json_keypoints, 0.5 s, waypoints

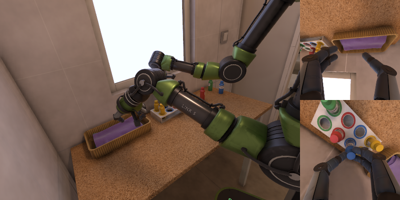R 597 -186 130, 0 2 -100, -33 94 2, 11, tips 0 -14 144, 12 14 146, -12 14 146. L 558 160 192, 44 -38 -82, 65 76 0, 60, tips 0 39 146, 12 -38 147, -12 -38 147. Base. Camera 189 519 517, 52 -72 -45, -84 -53 -13
{"right": {"points": [597.2, -188.4, 250.3, 601.8, -200.8, 130.0, 591.5, -171.3, 130.6], "thumb": [0.0, -14.3, 144.2], "index": [11.5, 14.3, 145.8], "middle": [-11.5, 13.7, 145.8]}, "left": {"points": [506.0, 204.8, 290.3, 584.6, 190.0, 192.3, 532.3, 129.4, 192.2], "thumb": [0.0, 39.2, 145.8], "index": [11.5, -37.9, 146.8], "middle": [-11.5, -38.0, 146.5]}, "base": [0.0, 0.0, 0.000]}

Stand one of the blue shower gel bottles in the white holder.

{"right": {"points": [596.9, -188.3, 236.6, 599.6, -195.4, 116.4, 593.1, -176.5, 116.8], "thumb": [0.0, -5.4, 140.8], "index": [11.5, 4.5, 142.0], "middle": [-11.5, 5.9, 142.8]}, "left": {"points": [506.1, 204.7, 290.3, 584.7, 190.0, 192.2, 532.4, 129.3, 192.1], "thumb": [0.0, 39.4, 145.8], "index": [11.5, -38.3, 146.8], "middle": [-11.5, -37.5, 146.5]}}
